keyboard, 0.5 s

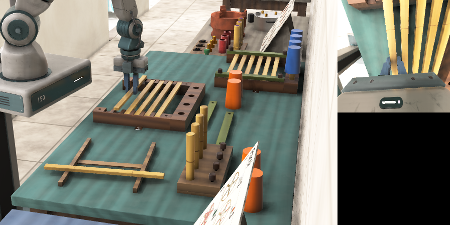R -130 706 1835, 0 100 -1, 97 0 -25, 17. Base. Camera 1542, 0 40 92, 100 0 0

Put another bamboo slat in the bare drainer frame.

> a1 f8 x17
